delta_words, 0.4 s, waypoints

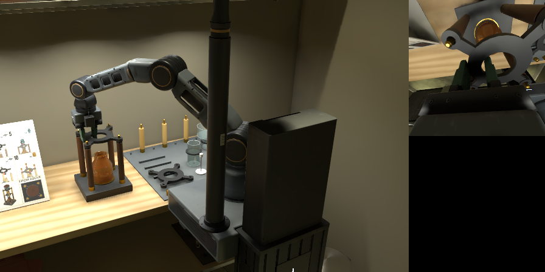R -408 661 1445, 0 100 1, 88 0 47, 29. Base. Camera 880, 1 41 91, 100 -2 0

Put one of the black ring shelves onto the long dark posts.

R down 6 close 29 B500500500
